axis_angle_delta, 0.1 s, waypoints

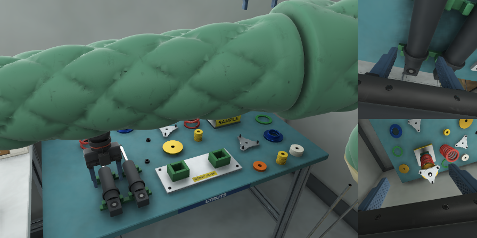R 741 7 565, 0 0 -100, 0 100 0, 110. L 524 625 82, -26 -3 -97, 10 -100 0, 72. Camera -136 605 744, 79 -27 -55, -31 -95 2

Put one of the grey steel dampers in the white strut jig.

right position: 0.0 0.0 0.0; rotation: 0.87 -0.40 0.29 0.1
left position: 0.5 0.4 -4.2; rotation: -0.96 -0.25 0.10 0.3
